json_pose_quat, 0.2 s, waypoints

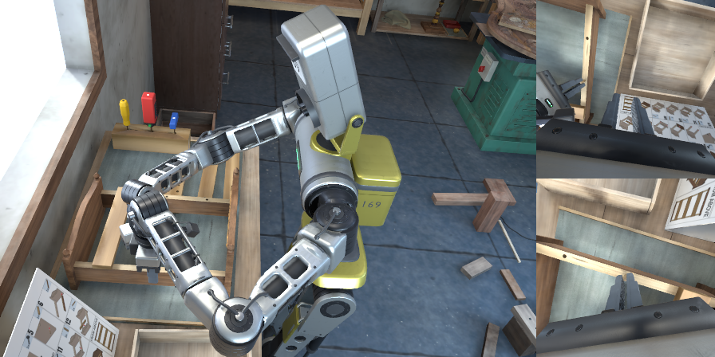R 469 89 131, -12 21 -97, 88 48 0, 6. L 430 223 262, 0 0 -100, 2 100 0, 22. Base. Camera 285 884 1166, -9 -74 -67, -99 2 11
{"right": {"position": [0.469, 0.089, 0.131], "rotation": [0.104, -0.507, -0.854, -0.061], "gripper": 0.006}, "left": {"position": [0.430, 0.223, 0.262], "rotation": [0.002, 0.009, 1.000, 0.001], "gripper": 0.022}, "base": [0.000, 0.000, 0.000]}

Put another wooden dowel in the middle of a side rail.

{"right": {"position": [0.469, 0.089, 0.128], "gripper": 0.000}}
